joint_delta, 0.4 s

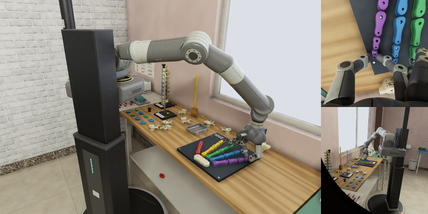R joints 87 76 29 67 -51 56 -116, 297 -617 39, 4 5 -100, 65 76 6, 8, tips 0 -18 176, 30 114 166, 0 14 178, -30 114 165. Torso joints 875. Base. Camera -665 -705 644, 78 50 -37, 54 -84 0

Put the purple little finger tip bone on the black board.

R500499500501500500500499t500499500i500501500m500500500r500500500 B500500500
